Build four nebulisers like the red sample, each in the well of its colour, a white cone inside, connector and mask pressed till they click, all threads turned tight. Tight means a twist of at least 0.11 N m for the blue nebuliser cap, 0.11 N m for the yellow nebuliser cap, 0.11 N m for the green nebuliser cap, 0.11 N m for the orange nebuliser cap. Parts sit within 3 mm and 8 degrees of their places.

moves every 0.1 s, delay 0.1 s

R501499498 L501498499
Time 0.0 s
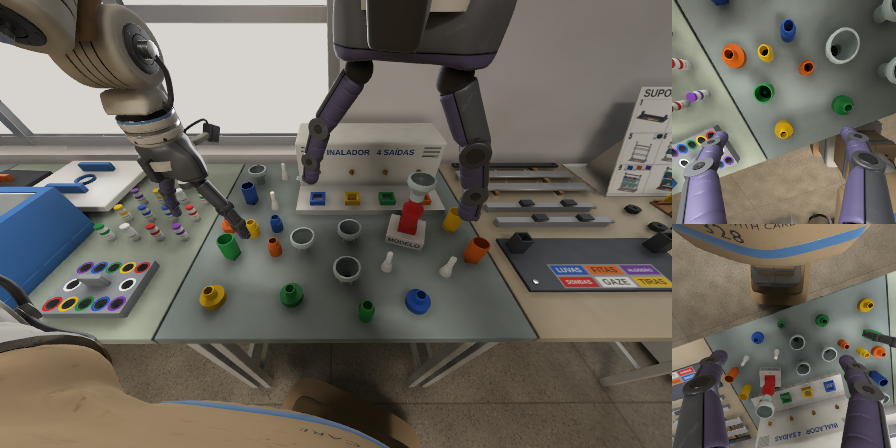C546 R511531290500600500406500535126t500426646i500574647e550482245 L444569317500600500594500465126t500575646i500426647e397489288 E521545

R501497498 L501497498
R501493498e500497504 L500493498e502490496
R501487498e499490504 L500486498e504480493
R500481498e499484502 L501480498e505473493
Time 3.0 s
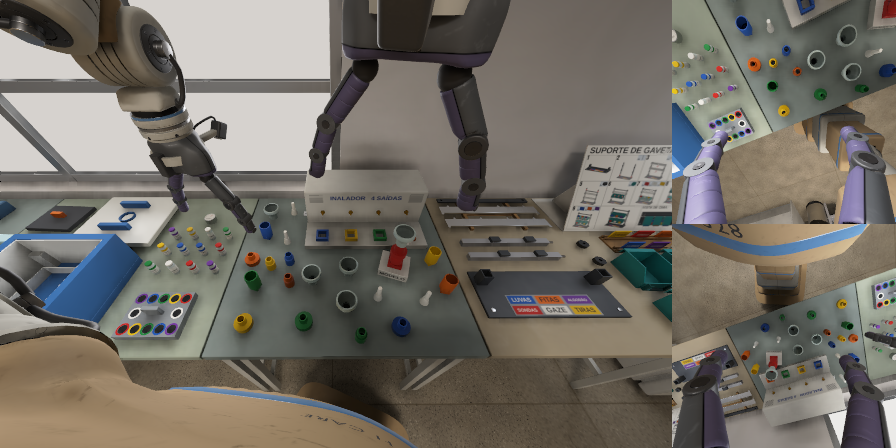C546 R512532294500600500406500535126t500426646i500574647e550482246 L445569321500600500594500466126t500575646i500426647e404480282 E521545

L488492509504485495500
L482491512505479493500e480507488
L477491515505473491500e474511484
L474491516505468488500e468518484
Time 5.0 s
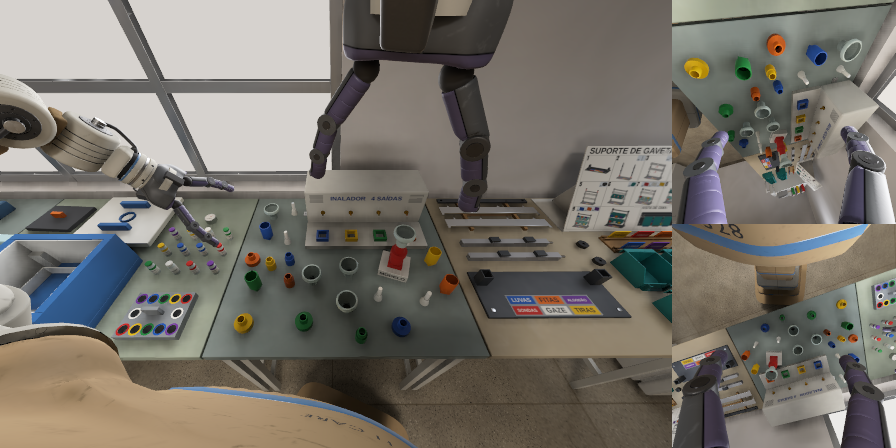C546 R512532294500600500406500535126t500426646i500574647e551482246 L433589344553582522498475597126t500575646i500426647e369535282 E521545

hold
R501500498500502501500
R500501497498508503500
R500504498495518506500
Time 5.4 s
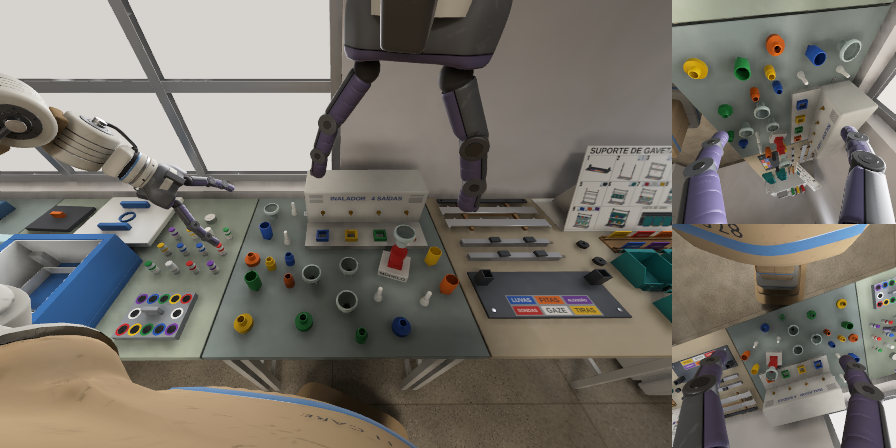C546 R512532294499600499407499538126t500426646i500574647e552482246 L433589344553582522498475597126t500575646i500426647e369535281 E521545

R501509501492529509500
R502513505488542512500
R505517509485553513500
R510522514482561511500e530502504
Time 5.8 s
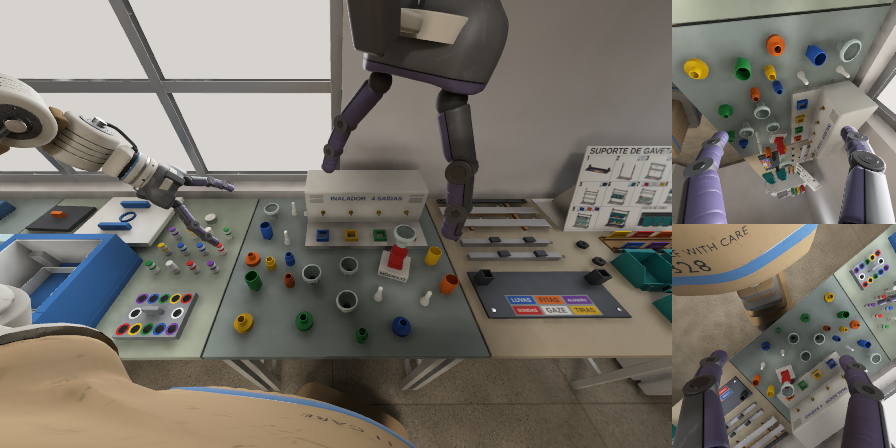C546 R512537296481598489439497579126t500426646i500574647e560482249 L433589344553582522498475597126t500575646i500426647e369535282 E521545

R518529517479568508500e535503504
R529537518477572504500e536505504
R541547516476575500500e537507504
R552555508476574495500e538509503
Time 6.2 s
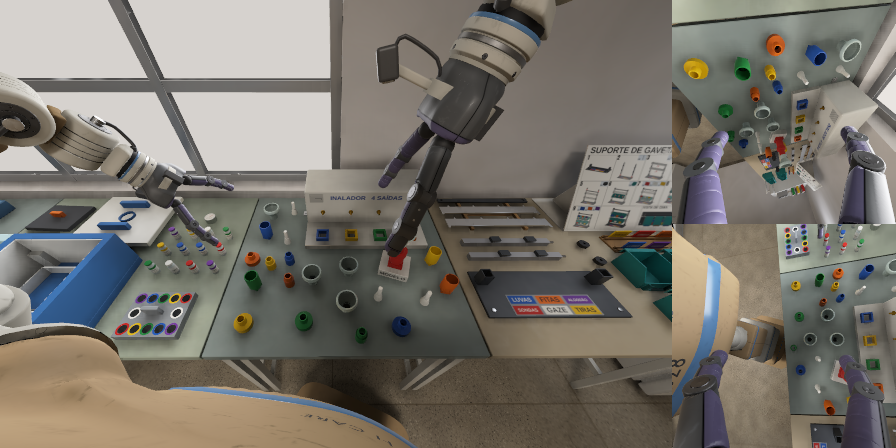C546 R521551304459591490536526589126t500426646i500574647e576484250 L433589344553582522499475597126t500575646i500426647e368535281 E521545

R561560497477571490500e537510501
R566560485479565486500e534511500
R567556474482557483500e530512499
R565549467484549481500e526512499
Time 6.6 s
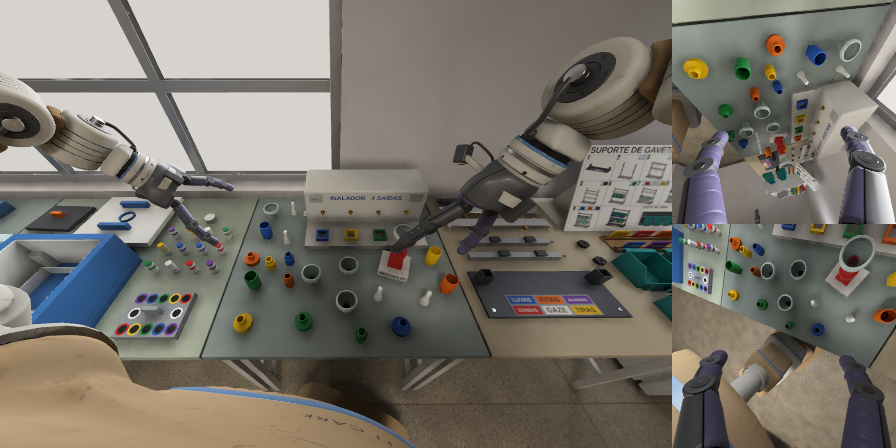C546 R547578302467595498594533503126t500426646i500574647e592489250 L432589344553582522499475597126t500575646i500426647e368535281 E521545

R558538465488540482500e522511499
R548528467491531484500e517509499
R536518473494521487500e510507500
R523510482496513490500e505505501
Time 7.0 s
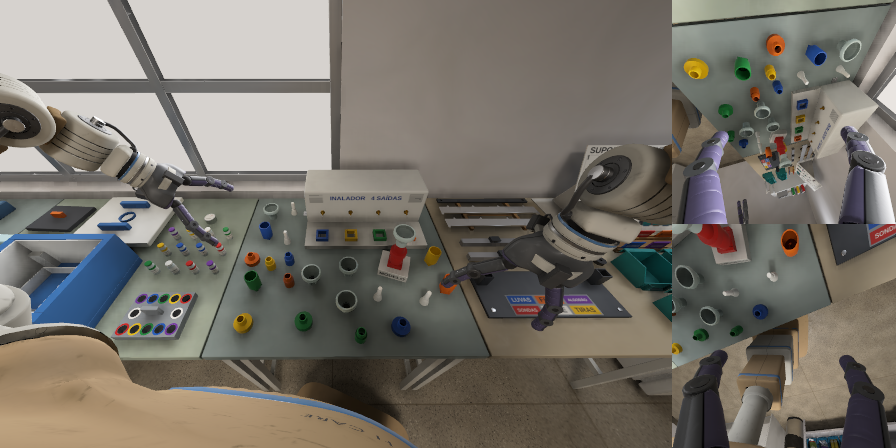C546 R571594289489599494585506448126t500426646i500574647e601493249 L432589344553582522499475597126t500575646i500426647e368535281 E521545

R510503491e500502502
hold
hold
R501499499500500500500
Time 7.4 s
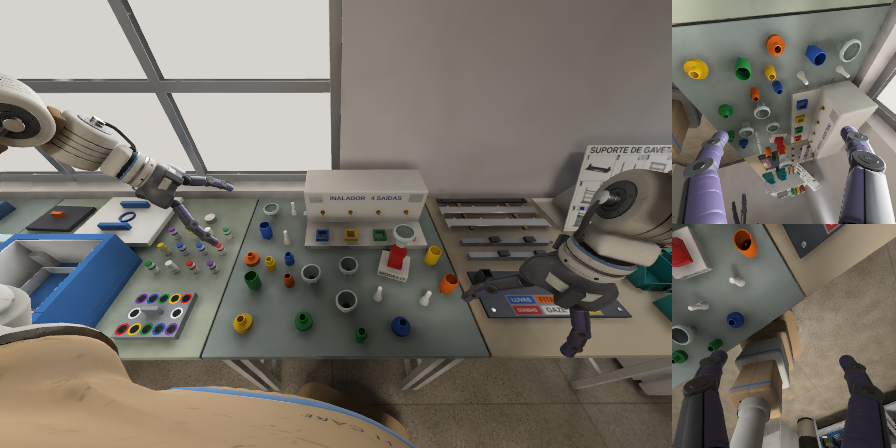C546 R575596286494600492581500441126t500426646i500574647e602493249 L432589344553582522498475597126t500575646i500426647e368535281 E521545

Lt500498500i500503500
L501500500500499500500t500488500i500512500
L501503503500498501500t500488500i500512500
L502508508498496501500t500490500i500511500
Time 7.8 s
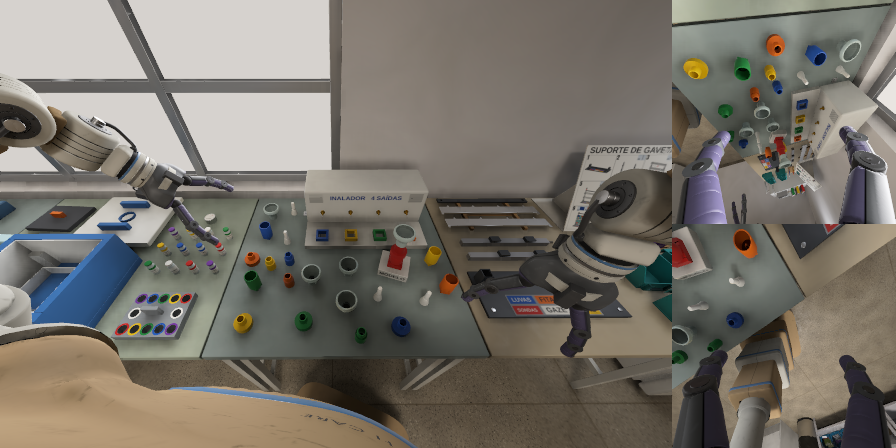C546 R575596286494600492581500441126t500426646i500574647e602493249 L432589344553582522498476597117t500567647i500434647e368536282 E521545

L503513512497494502500t500493500i500511500
L504518518496491503500t500494500i500511500
L504521522496489503500t500495500i500511500
L505523523496489503500t500494500i500511500
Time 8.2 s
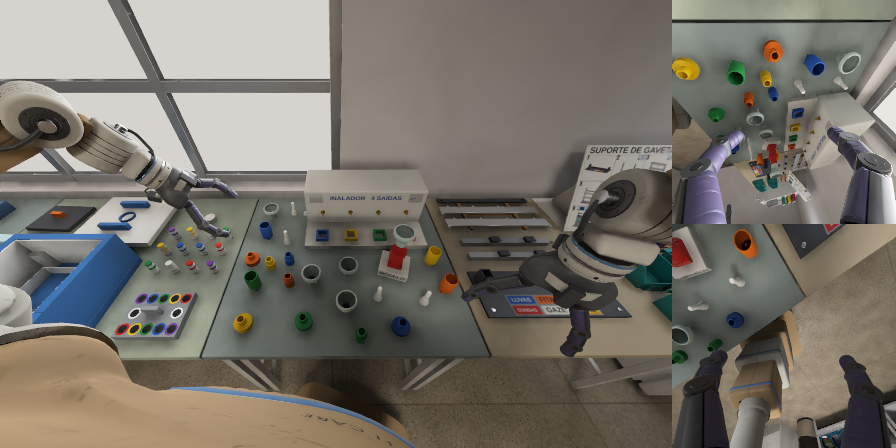C546 R575596286494600492581500441126t500426646i500574647e602493249 L433597351548585523488481597093t500557646i500447647e373543291 E521545

R500499498 L505524523495489503500t500493500i500511500
L505525524495488503500t500492500i500511500e521515526
L505524524495488503500t500492500i500511500e521508524
L505523525495489502500t500492500i500505500e522506522
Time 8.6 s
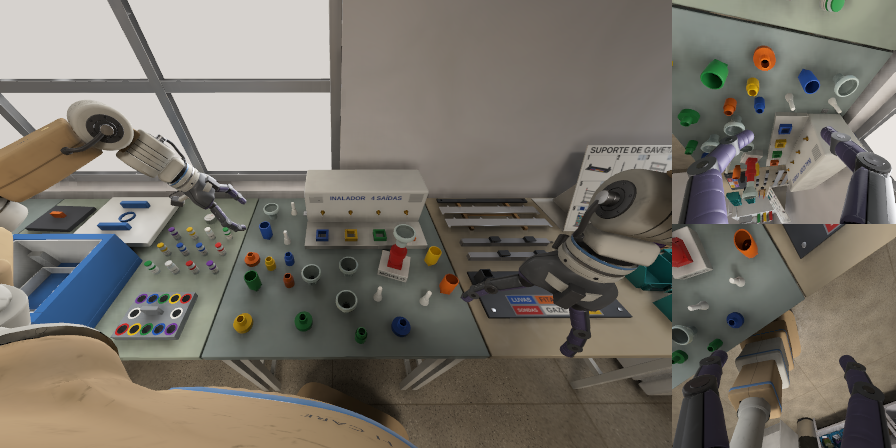C546 R575595286494600492581500441126t500426646i500574647e602493249 L435608362541588523472488595072t500549646i500460647e381549302 E521545

L504523525495489502500t500492500i500505500
L504523525495488502500t500492500
L504523524495489502500t500500499i500503499
L504521521496490502500t500487498i500521495
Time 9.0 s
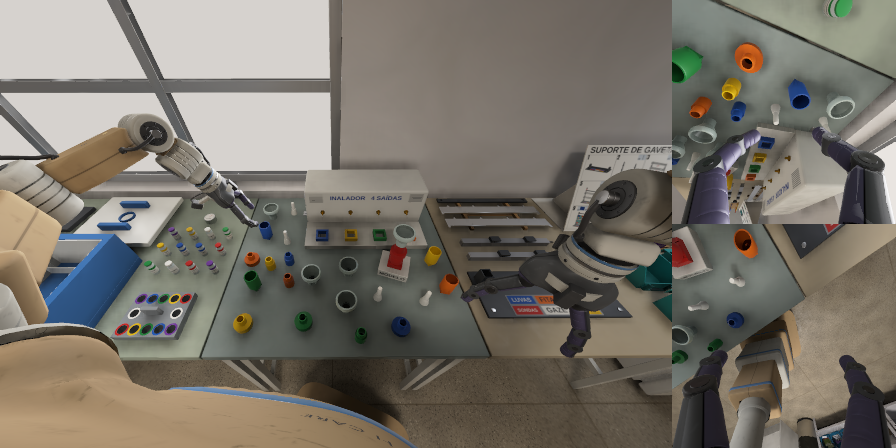C546 R575596285494600492581500441126t500426646i500574647e602493248 L436619374535591521457496590057t500539646i500465647e393553311 E521545

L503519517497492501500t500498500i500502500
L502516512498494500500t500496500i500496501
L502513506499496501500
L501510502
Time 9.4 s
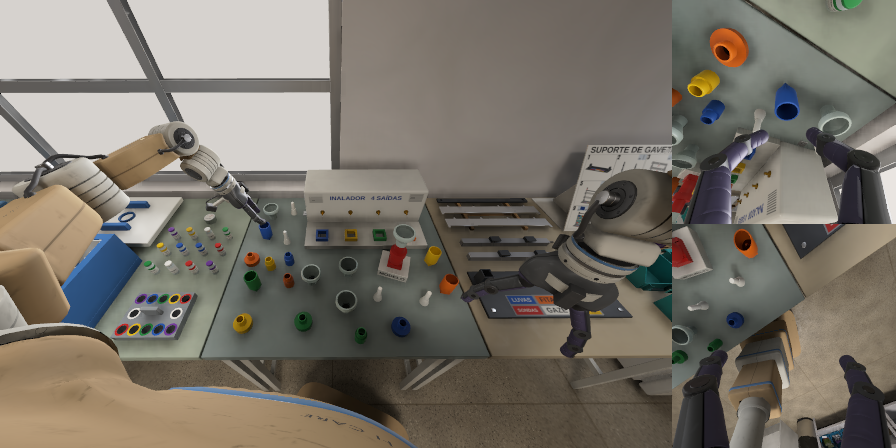C546 R575596285494600492581500441126t500426646i500574647e602493248 L437628381532593520448500585048t500535646i500469646e401555316 E521545

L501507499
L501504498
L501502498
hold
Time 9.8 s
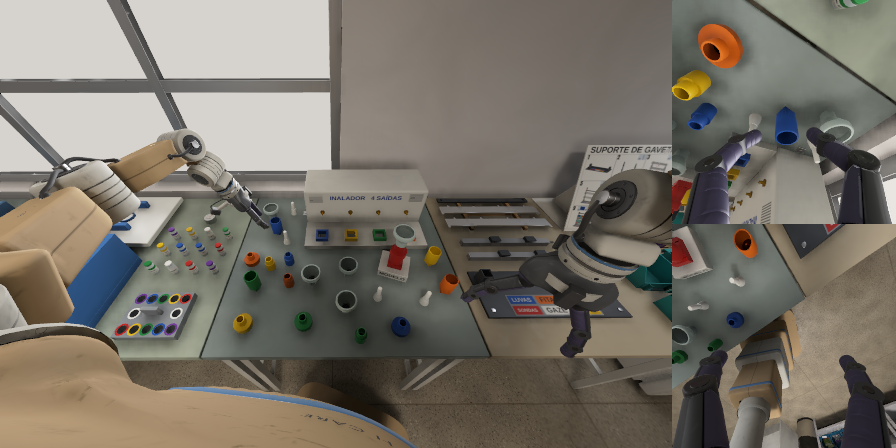C546 R575595285494600492581500441126t500426646i500574647e602493248 L437632381531593520447500585051t500534646i500466647e402557317 E521545

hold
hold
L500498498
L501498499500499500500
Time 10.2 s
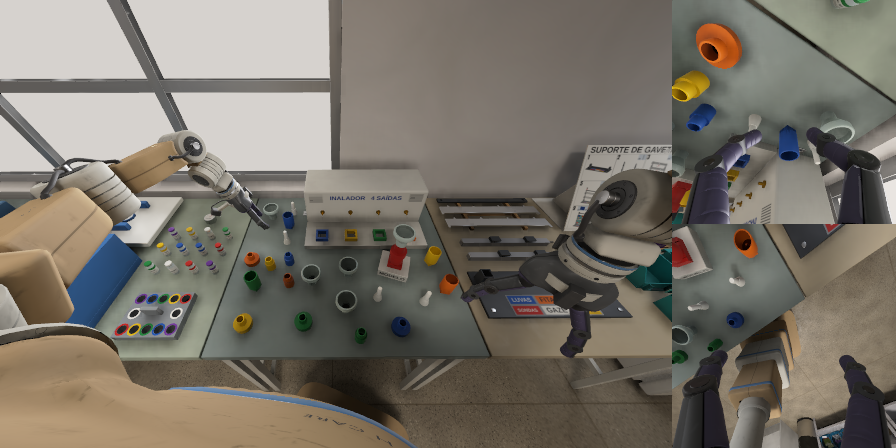C546 R575596285494600492581500441126t500426646i500574647e602493248 L437632381531593520447500585051t500534646i500466647e402557316 E521545

L503497500500494500500
L507497502500487500500
L513497505500477500500
L518496508501469500500
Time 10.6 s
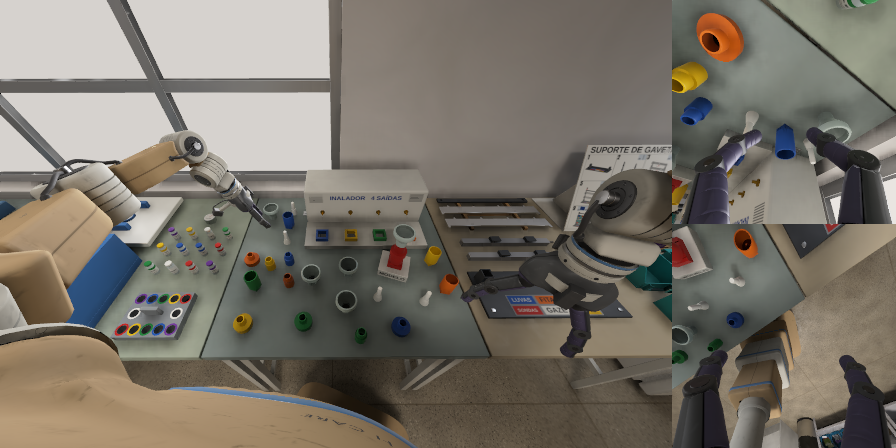C546 R575596285494600492581500441126t500426646i500574647e602493248 L439632383528593524435500576051t500534646i500466647e403558316 E521545

L520495510501466500500
L520496510500466499500
L517498509500470499500
L513500506500477500500
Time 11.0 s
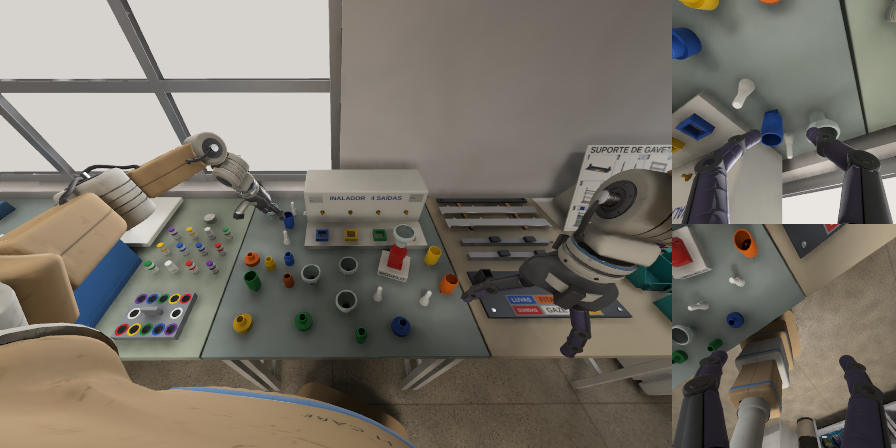C546 R575596285494600492581500441126t500426646i500574647e601493248 L447631388514593535407501536051t500534646i500466647e410561319 E521545

L507501502501487500500
L503501500501494500500
hold
hold
